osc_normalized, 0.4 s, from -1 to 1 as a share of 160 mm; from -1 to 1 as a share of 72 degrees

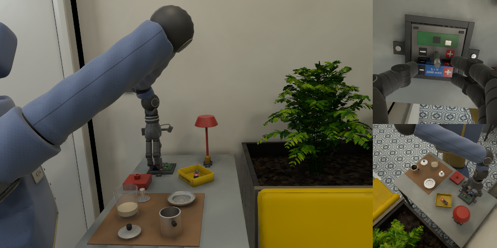R 578 210 860, 1 -1 -100, -43 -90 0, 50, tips 0 -37 176, 15 35 178, -15 37 178. Base. Camera 297 -928 1279, 35 91 -22, 93 -37 -6

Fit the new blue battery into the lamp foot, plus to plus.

[0.001, 0.003, 0.049, 0.007, 0.000, -0.007, 0.25, 0.000, -0.070, 0.009, 0.000, 0.053, 0.007, 0.000, 0.067, 0.008, 0.000, 0.000, 0.000]
